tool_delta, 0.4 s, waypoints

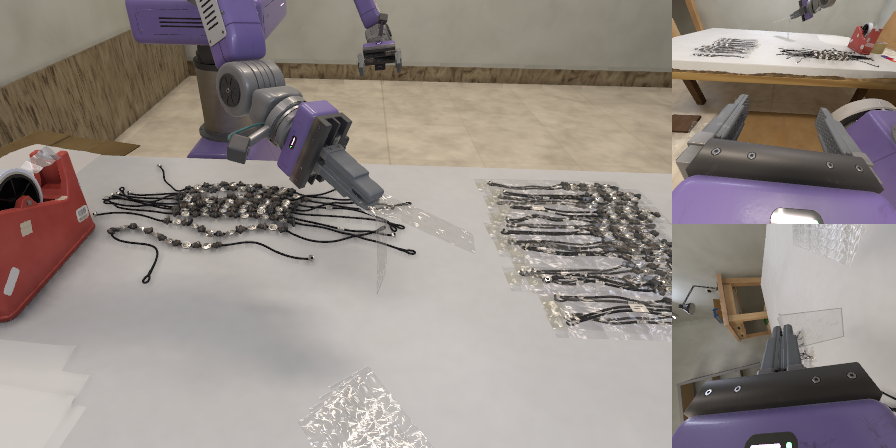R 39 258 430, 67 35 -65, -37 92 11, 2. L 128 333 1253, -5 19 -98, -99 13 8, 94. Camera 422, 1 57 82, 100 -1 0

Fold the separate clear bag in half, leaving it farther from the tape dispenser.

R481489520531499516502 L500500500
